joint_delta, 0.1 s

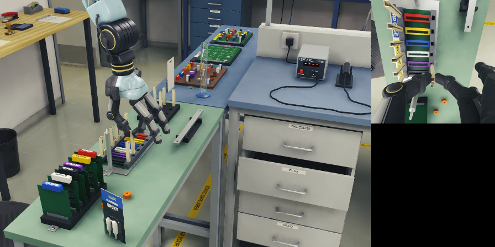R joints 23 34 -16 120 21 25 -15, 522 -342 856, 6 -5 -100, 76 -65 7, 1, tips 0 -13 174, 30 95 176, 0 11 177, -30 94 176. Torso joints 484. Camera 258 -1472 1470, 32 83 -46, 93 -36 0

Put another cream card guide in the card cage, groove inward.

R502503503501502496498499t500527485i500500500m500459473r500500500
